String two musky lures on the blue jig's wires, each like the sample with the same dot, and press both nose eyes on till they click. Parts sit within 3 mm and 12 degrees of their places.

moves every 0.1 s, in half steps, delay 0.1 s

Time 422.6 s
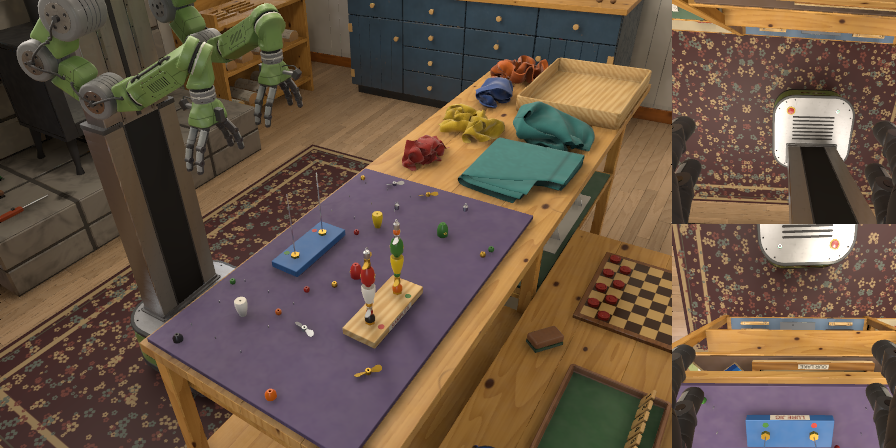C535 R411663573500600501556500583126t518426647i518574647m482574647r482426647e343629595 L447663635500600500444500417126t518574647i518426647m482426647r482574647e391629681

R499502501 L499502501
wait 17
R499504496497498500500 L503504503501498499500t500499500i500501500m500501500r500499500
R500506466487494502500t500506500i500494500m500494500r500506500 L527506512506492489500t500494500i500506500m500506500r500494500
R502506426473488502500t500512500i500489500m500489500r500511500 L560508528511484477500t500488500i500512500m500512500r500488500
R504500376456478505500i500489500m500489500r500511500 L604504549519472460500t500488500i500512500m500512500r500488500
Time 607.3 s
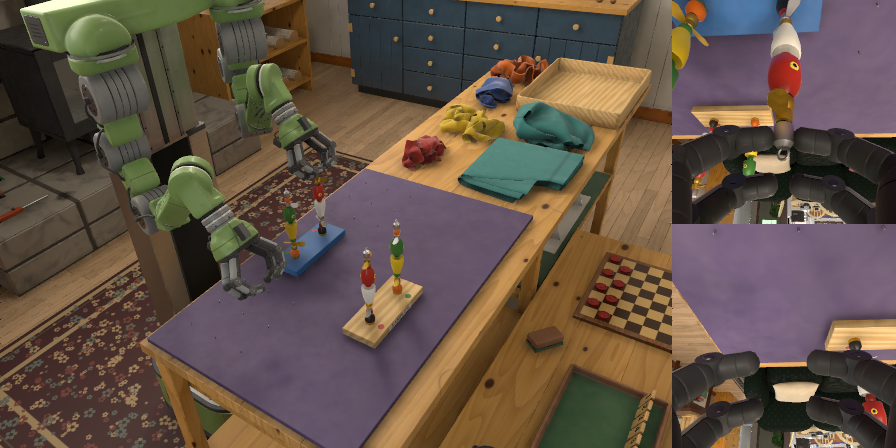C535 R453680462551578463559500581030t518477631i518523631m482523631r482477631e380678533 L480665545548578459565500576011t518513631i518487631m482490631r482511630e429666627

L499504501i500499500m500505500r500495500
Lt500499500i500501500m500502500r500498500
L499498501t500498499i500503499m500501499r500499499
L499494501t500497499i500504498m500502498
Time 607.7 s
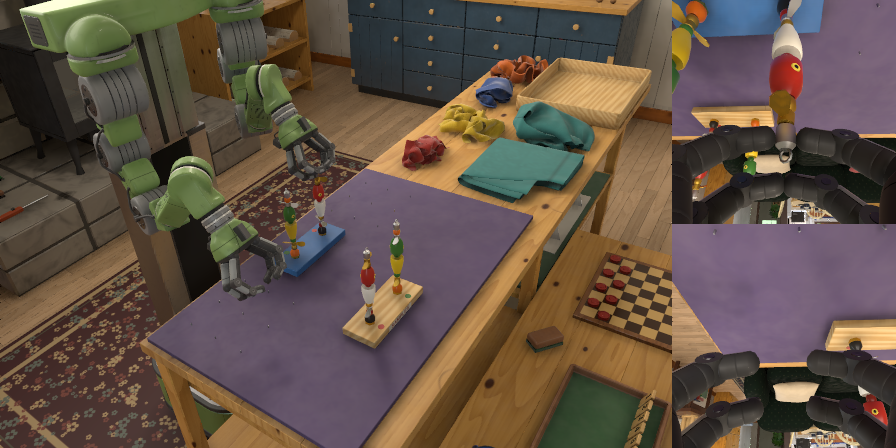C535 R453680461551578463559500581030t518477631i518523631m482523631r482477631e380678533 L479666545548578459565500576012t518515631i518487631m482493631r482507631e429666627

Lr500498499
hold
Li500503499
hold
L499498501m500501499r500499499
L499486501t500499500i500501500m500501500r500499500
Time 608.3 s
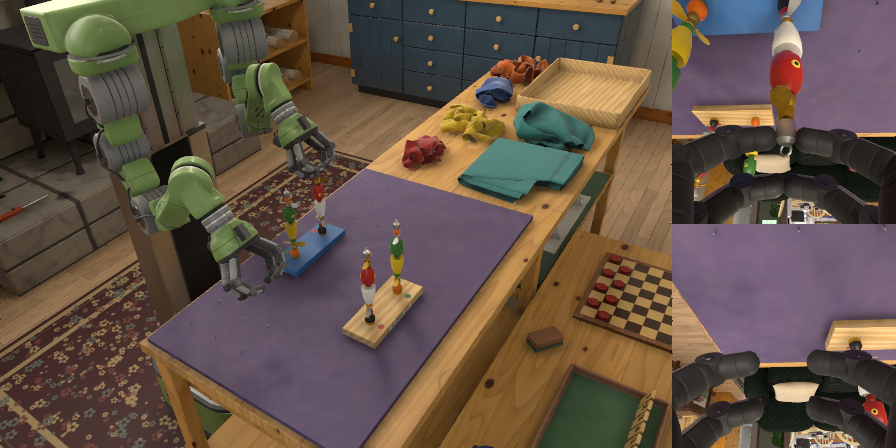C535 R453680461551578463559500581030t518477631i518523631m482523631r482477631e380678533 L479664544548578459565500576010t518514631i518488631m482493630r482507630e429665627

L500472503t500501500i500499500m500499500r500501500
L505462507t500502500i500498500r500502500
L515458511t500507500i500493500m500490500r500510500
L539454520500498500500t500511500i500488500m500484500r500515500
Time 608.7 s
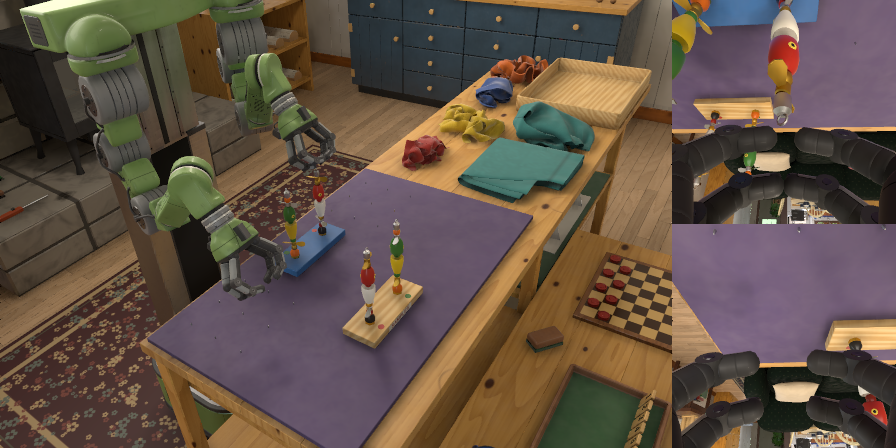C535 R453680461551578463559500581030t518477631i518523631m482523631r482477631e380678533 L481657545548578459565500576014t518516631i518486631m482491630r482509630e430662624

L562454530t500515501i500484499m500480500r500519500
L584458539500496500500t500515503i500483502m500481501r500519501
L597470542t500509501i500489501
L605498542500496500500m500493501r500507501
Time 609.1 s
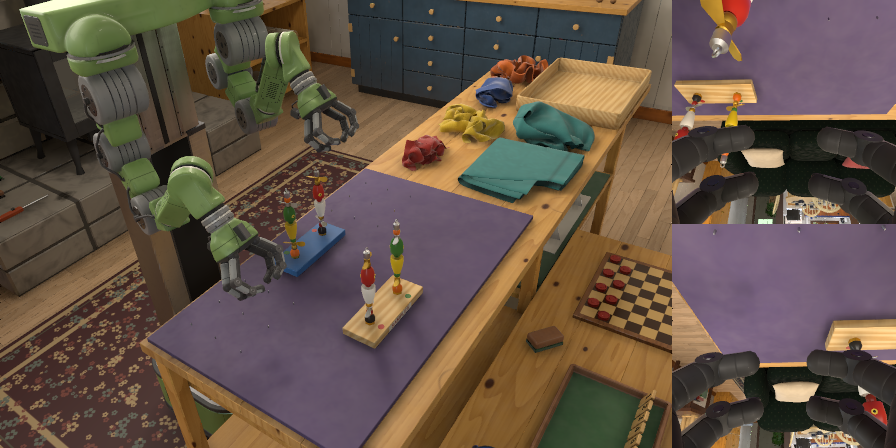C535 R452680461551578463559500581030t518477631i518523631m482523631r482477631e380678533 L498648552548578460563500577048t518532633i518468632m482470631r482530631e435658617

L605530539500494500500m500497501r500503501
L599556540
L590572541500496497500
L579584548500496497500
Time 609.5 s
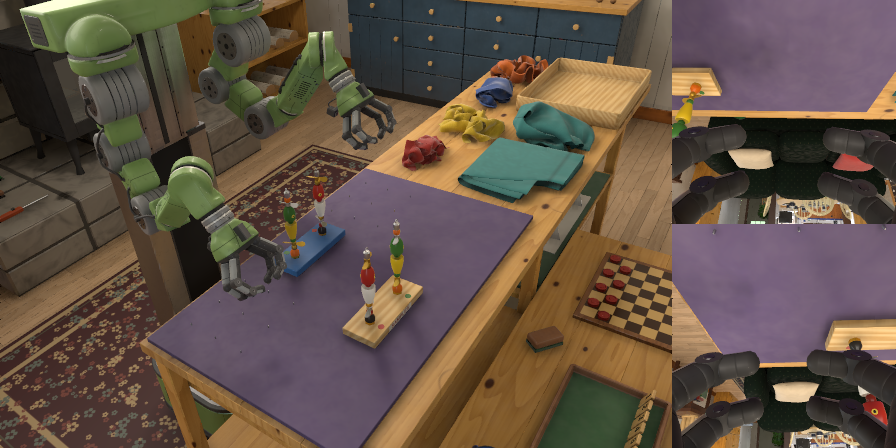C535 R453680461551578463559500581030t518477631i518523631m482523631r482477631e380678533 L519657561549578461561501579050t518533632i518467632m482467632r482533632e441662616

L569590552500496497500
L558588553500496497500
L547582549
L533566538
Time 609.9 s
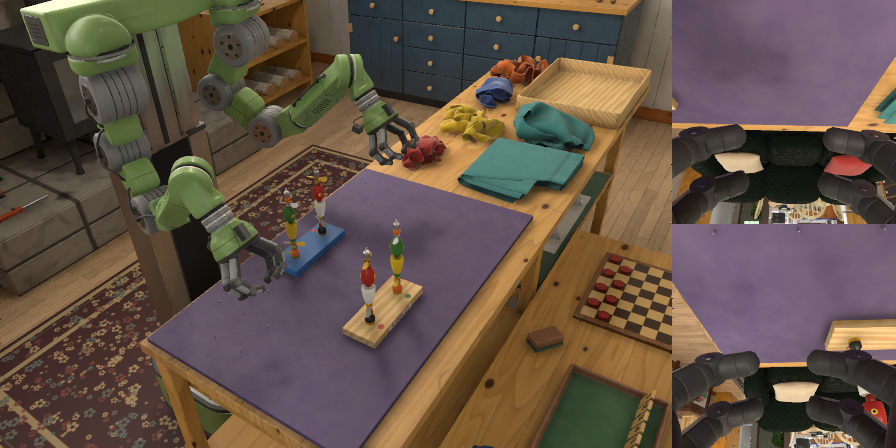C535 R453680462551578463559500581030t518477631i518523631m482523631r482477631e380678533 L532675571550578462560500580050t518533632i518467632m482467632r482533632e441670619

L521544527
L509524514
L502510504500498500500
hold
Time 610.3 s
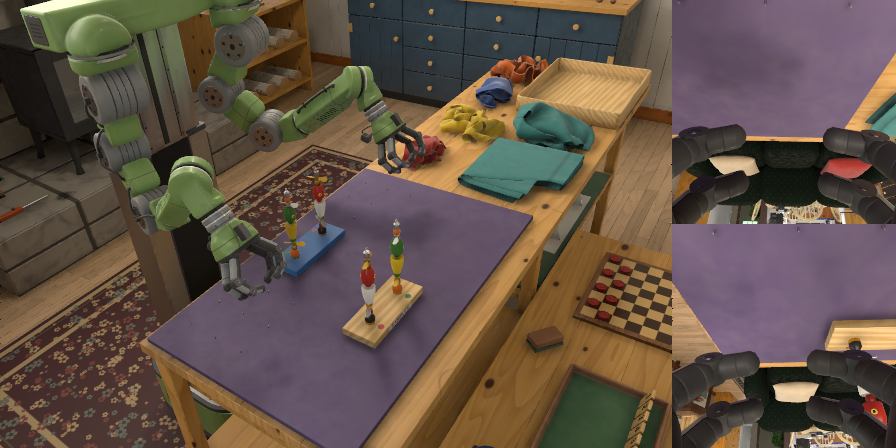C535 R453680462551578463559500581030t518477631i518523631m482523631r482477631e380678533 L535680575551578463559500581050t518533632i518467632m482467632r482533632e440672620

hold
hold
hold
hold
